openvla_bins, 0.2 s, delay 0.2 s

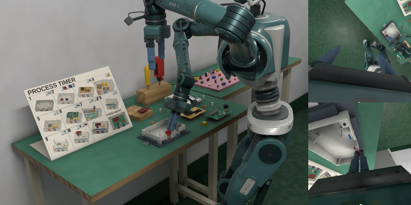R 70 107 1713, -31 95 0, 71 23 -66, 6. L 9 -138 1316, 4 92 38, 26 -38 89, 110. Base. Camera 818, -4 -92 -38

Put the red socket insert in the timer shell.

129 129 128 128 128 128 1 128 128 128 128 128 128 255 128 128 128
